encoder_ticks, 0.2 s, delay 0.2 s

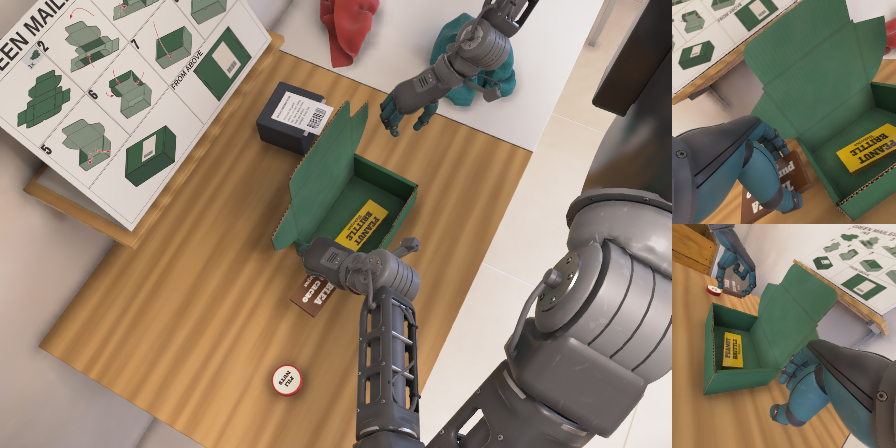R joints 73 57 -127 116 -14 -25 86, 394 -160 137, 12 9 -99, 71 69 14, 31, tips 15 24 124, 21 70 125, 4 70 125, -13 70 122. L joints 14 54 -67 120 -11 -57 77, 391 171 129, 13 -2 -99, -98 12 -13, 50, tips 15 -9 124, 23 -74 125, 6 -74 125, -10 -43 56. Torso joints 553. Base. Camera 161 483 1138, 23 -36 -91, -88 -47 -4
2877,2700,600,3369,1888,1762,3031,31,15,24,124,21,70,125,4,70,125,-13,70,122,2209,2665,1291,3413,1920,1404,2926,50,15,-9,124,23,-74,125,6,-74,125,-10,-43,56,553,0,0,2048

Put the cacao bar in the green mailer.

2876,2699,600,3368,1887,1762,3032,31,16,23,125,21,70,125,4,70,125,-13,70,122,2250,2476,1255,3345,1922,1289,2867,35,16,-27,123,23,-66,124,6,-66,123,-10,-42,56,554,0,0,2048
